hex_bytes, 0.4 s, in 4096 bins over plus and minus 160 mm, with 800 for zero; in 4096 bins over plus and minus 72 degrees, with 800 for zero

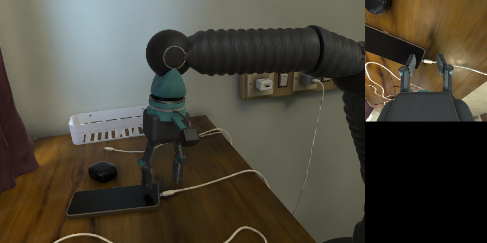R -58 320 527, -14 99 -4, 87 14 47, 50. Camera 1100, -2 37 93, 100 6 0

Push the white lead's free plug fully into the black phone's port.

8008008007FA8038BF7A0
